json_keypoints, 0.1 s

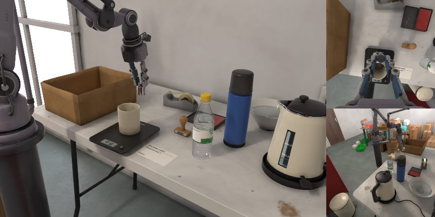R 359 285 195, 16 22 -96, 80 -59 0, 24. Camera 314 -720 535, 11 91 -41, 99 -12 1
{"arm": {"points": [339.4, 258.8, 310.0, 341.2, 298.4, 194.6, 376.2, 272.5, 194.5]}}

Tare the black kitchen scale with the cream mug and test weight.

{"arm": {"points": [308.0, 226.6, 325.3, 313.5, 261.8, 209.6, 339.3, 242.5, 209.5]}}
